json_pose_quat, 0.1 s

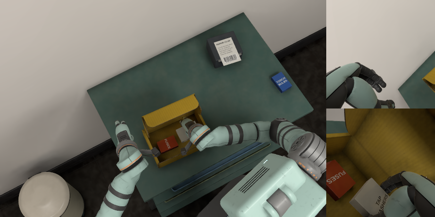R 428 -125 848, -1 0 -100, 95 -32 -1, 49, tips 13 8 104, 18 69 105, 3 70 105. L 514 78 1097, 27 -15 -95, -90 31 -31, 27, tips 13 -20 104, 17 -59 105, 4 -59 105. Base. Camera 55 253 2469, 29 -22 -93, -70 -72 -5
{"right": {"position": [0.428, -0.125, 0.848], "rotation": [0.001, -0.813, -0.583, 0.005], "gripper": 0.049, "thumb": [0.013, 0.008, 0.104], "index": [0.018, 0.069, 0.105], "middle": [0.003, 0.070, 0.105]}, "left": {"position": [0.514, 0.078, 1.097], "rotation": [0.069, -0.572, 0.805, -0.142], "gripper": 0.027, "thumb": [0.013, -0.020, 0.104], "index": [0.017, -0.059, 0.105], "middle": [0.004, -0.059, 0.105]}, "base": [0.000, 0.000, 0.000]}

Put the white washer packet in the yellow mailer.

{"right": {"position": [0.428, -0.129, 0.810], "rotation": [0.000, -0.817, -0.577, 0.001], "gripper": 0.035, "thumb": [0.014, 0.024, 0.103], "index": [0.017, 0.059, 0.104], "middle": [0.004, 0.063, 0.104]}, "left": {"position": [0.513, 0.078, 1.097], "rotation": [0.070, -0.571, 0.805, -0.141], "gripper": 0.026, "index": [0.018, -0.060, 0.105], "middle": [0.004, -0.058, 0.105]}}
